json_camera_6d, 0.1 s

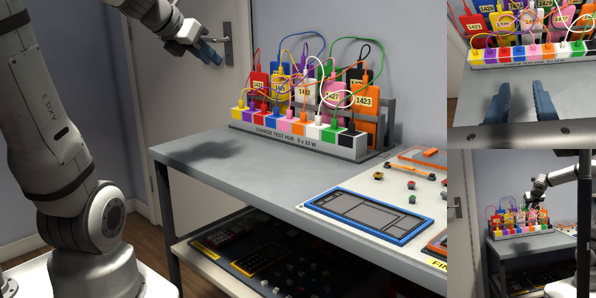R -27 -205 957, 64 41 66, 63 22 -75, 28. Base. Camera 1152, -7 -94 -34
{"arm": {"position": [-0.027, -0.205, 0.957], "rotation": [0.443, -0.888, 0.118, 0.630, 0.215, -0.746], "gripper": 0.028}, "base": [0.000, 0.000, 0.000]}

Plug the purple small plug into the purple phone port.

{"done": true}
